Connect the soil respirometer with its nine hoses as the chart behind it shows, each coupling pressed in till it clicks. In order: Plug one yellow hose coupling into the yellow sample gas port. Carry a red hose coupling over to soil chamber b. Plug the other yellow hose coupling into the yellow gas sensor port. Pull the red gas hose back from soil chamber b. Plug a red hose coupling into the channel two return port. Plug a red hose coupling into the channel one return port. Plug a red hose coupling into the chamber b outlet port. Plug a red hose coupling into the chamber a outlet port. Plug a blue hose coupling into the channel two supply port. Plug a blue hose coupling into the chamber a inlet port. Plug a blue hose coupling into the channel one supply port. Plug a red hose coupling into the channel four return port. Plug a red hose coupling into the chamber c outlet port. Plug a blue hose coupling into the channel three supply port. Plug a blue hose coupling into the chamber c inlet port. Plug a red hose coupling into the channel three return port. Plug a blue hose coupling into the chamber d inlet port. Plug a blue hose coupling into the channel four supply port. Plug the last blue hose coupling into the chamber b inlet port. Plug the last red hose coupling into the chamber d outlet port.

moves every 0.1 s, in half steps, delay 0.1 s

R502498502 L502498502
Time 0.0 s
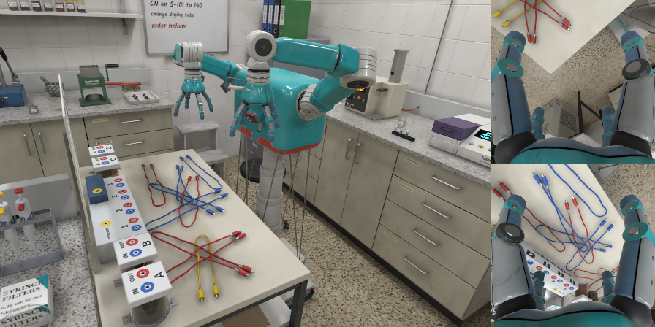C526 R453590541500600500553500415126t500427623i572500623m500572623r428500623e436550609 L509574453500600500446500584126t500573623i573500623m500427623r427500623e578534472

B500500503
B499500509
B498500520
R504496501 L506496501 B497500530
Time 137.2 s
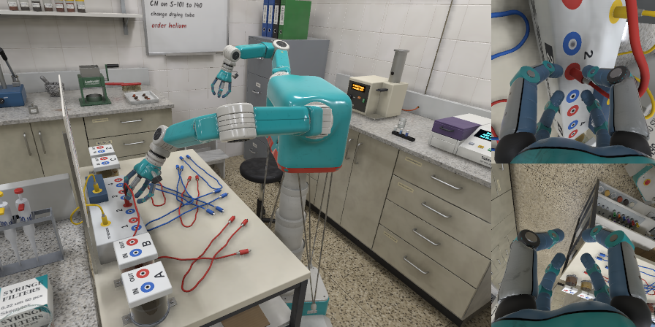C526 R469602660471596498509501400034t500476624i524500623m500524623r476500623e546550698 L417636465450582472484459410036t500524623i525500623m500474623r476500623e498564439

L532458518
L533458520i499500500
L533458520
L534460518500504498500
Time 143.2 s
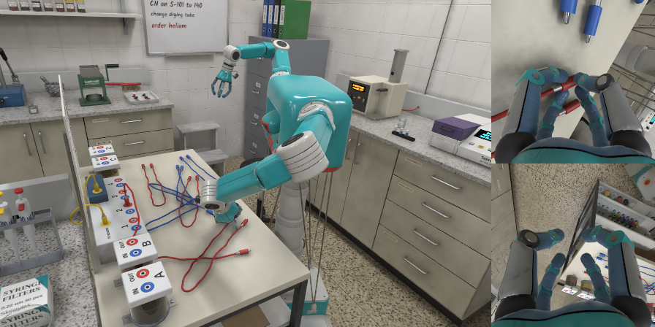C526 R469602660471596498509501400034t500476624i524500623m500524623r476500623e546550698 L494659468524577559457454577013t500509624i517500622m500483621r490500624e535575412

Lt500500499r506500500
Lt500491495i491500497m500508497r513500493
Lt500490493i489500495m500511495r514500490
Lt500491495i490500496m500510496r513500491
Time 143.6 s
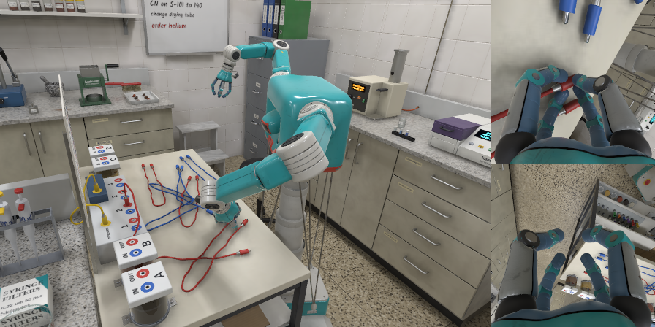C526 R469602660471596498509500400034t500476624i524500623m500524623r476500623e546550698 L494659469525576559457454577009t500507623i517500621m500484621r491500624e535575412

Li490500495m500509496r515500490
Lt500491495i489500495m500510495r516500490
Li487500494m500512494r517500489
Lt500490494m500513493r518500488
Lt500489494i485500493m500514493r519500487
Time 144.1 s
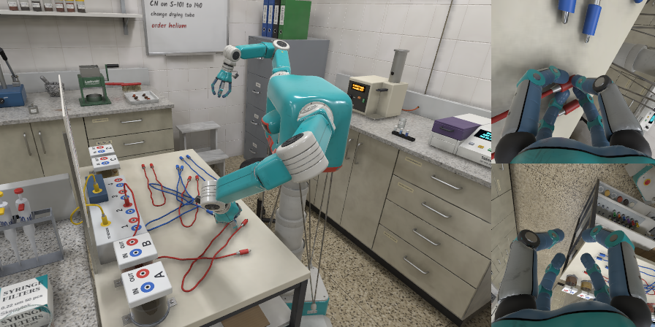C526 R469602660471596498509500400034t500476624i524500623m500524623r476500623e546550698 L494659469525576560457454577009t500507622i516500621m500485621r491500623e535575412

L504498500
L502490500
L502482500498500500500t500489493i485499492m500515492
L502476500t500488492i484499491m500516491r518500488
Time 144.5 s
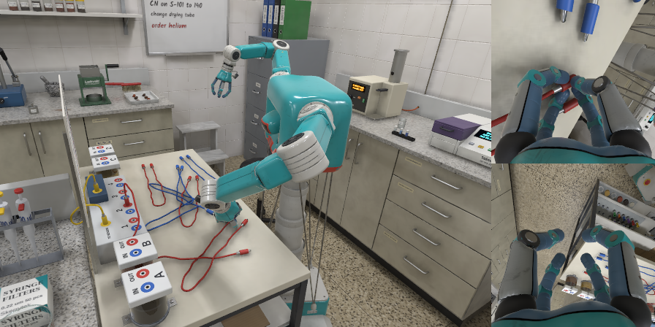C526 R469602660471596498509501400034t500476624i524500623m500524623r476500623e546550698 L495657469525576559456454577007t500505622i515500621m500485621r494500621e536574412

L502474502498500502500i483499491m500517491r519500487
L500472502497500504500t500487492i482499490m500518490r520500486
L499460504493504511500t500487491i481499489m500519489r521500485
L499444508490506515500t500486490i480499488m500520488r522500484
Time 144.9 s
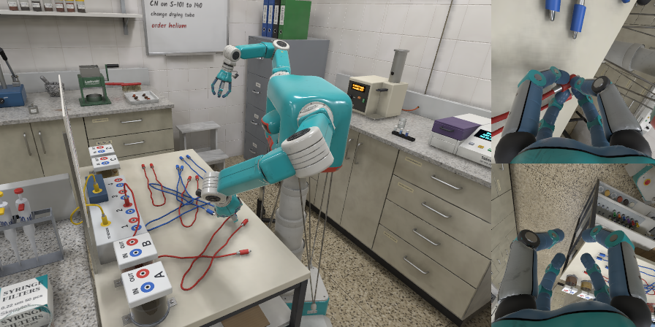C526 R469602660471596498509501400034t500476624i524500623m500524623r476500623e546550698 L494651469522579557459455579006t500504621i515500621m500485621r494500621e539571412

L498424520485508522500t500485490i479499487m500521487r523500483
L494406531479510527500t500485489i478499486m500522486r524500482
L492402537475512529500i477499485m500523485r525500480e523452505
L490412537475512529500t500484488i477499484m500524484r526500479e507462509
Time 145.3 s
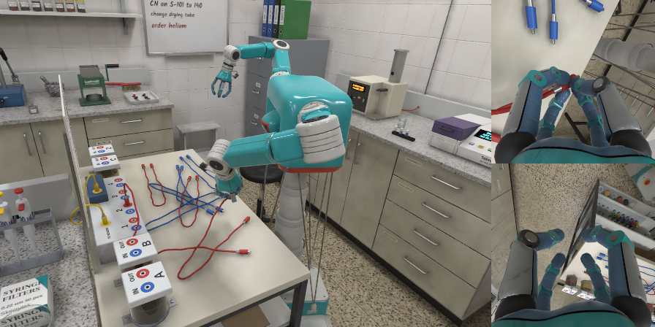C526 R469602660471596498509501400034t500476624i524500623m500524623r476500623e546550698 L493634474510589544473460588005t500504621i515500621m500485621r494500621e545561412

L486426530475514529500t500483487i476499483m500525483r527500478e499470508
L480438521475514527500i475499483m500526482r528500477
L473450511475514525500t500482486i474499482m500527481r529500476
L466460502475514525500i473499481m500528480r530500475
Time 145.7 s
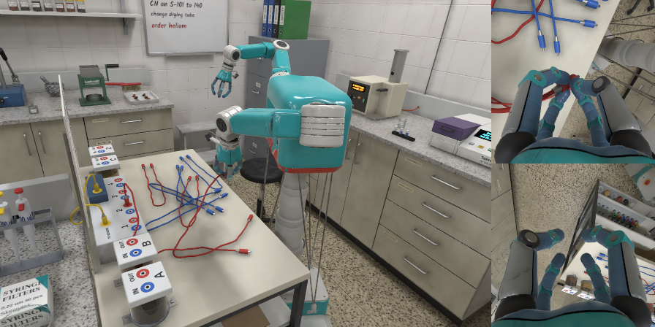C526 R469602660471596498509501400034t500476624i524500623m500524623r476500623e546551698 L489620479494596526490474596004t500503620i514500621m500485621r494500621e543556414

L457472491473514525500t500481485i472499480m500528479r530500474
L451482482471514526500t500480484i471499479m500529478r531500472
L444492471471514524500i471499478m500530477r532500471
L435500460471514524500t500479483i470499477m500531476r532500470
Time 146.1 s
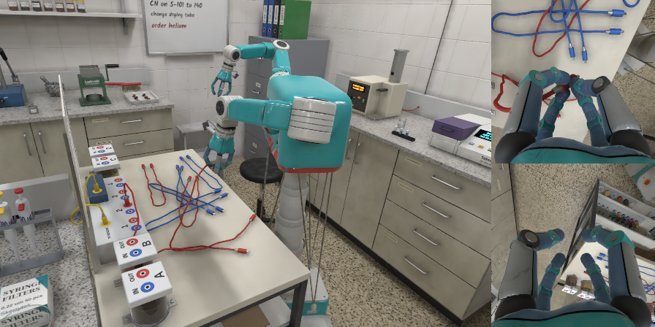C526 R469602660471596498509501400034t500476624i524500623m500524623r476500623e546551698 L478617475477597507504493600004t500503620i514500621m500485621r494500621e537555416

L419506447470514522500t500479482i469499475m500532474r533500468
L406510437468514522500t500478481i468499474r534500467
L399510432466512520500i468499473m500533472r534500466e461508511
L399510432466512520500t500477480i467499472m500534471r535500464
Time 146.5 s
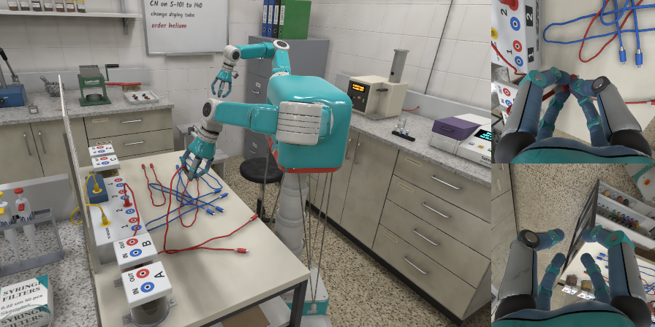C526 R469602660471596498509501400034t500476624i524500623m500524623r476500623e546551698 L457619462462592489513517598004t500502620i514500621m500485621r494500621e530557418

L404512437468512520500i466499471m500535470r536500463
L412520442470512518500t500477479i466499470m500535469r536500462
L423524449473510513500t500476478i465499469m500536468r537500461
L434530458479506511500t500476477i465499468m500537466r537500459
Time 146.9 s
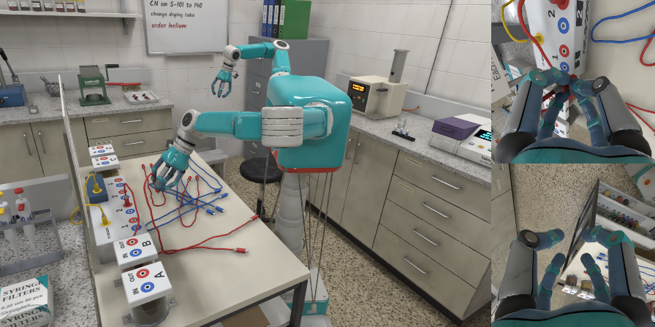C526 R469602660471596498509501400034t500476624i524500623m500524623r476500623e546551698 L437623449449582474517539590003t500502620i514500621m500485621r494500621e521561420

L446536466489504507500t500475477i464499467m499537465r538500458
L456542473495502505500t500475476i463499466m499538464r538500457
L469534480t500476478i465499468m499537466r537500459
L480522488t500480483i469498475m499532474r533500468
